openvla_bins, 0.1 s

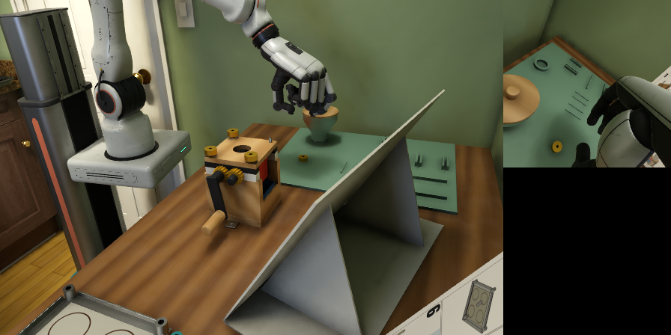R 122 -126 940, 4 89 46, 91 16 -39, 20, tips 25 37 155, 24 95 157, 9 62 105, -14 57 94, -30 56 84. Base. Camera 463, -6 -89 -46

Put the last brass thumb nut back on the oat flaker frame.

130 142 136 128 128 128 37 128 128 128 128 128 128 128 128 128 128 128 128 128 128 128 128 128 128
